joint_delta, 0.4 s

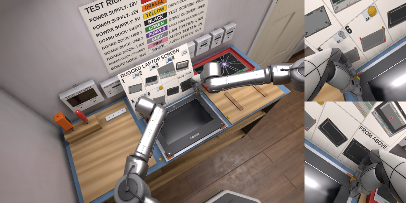R joints 86 38 -99 75 78 -52 63, 784 -139 847, -26 1 -97, 97 0 -26, 1, tips 18 39 122, 19 62 124, 7 49 68, -11 46 60. L joints 68 40 -67 77 60 -70 52, 780 190 850, -25 -1 -97, -97 0 25, 0, tips 18 -39 122, 19 -64 124, 7 -48 70, -11 -45 63. Torso joints 680. Base. Camera 339 297 1726, 51 -17 -85, -46 -88 -10

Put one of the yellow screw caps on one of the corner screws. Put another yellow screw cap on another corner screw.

R503495487495507506501499t500503499i501497499m500499501r500499501 L498496499493500502497499t500496499i501504499m500500500r500499500 B500500500
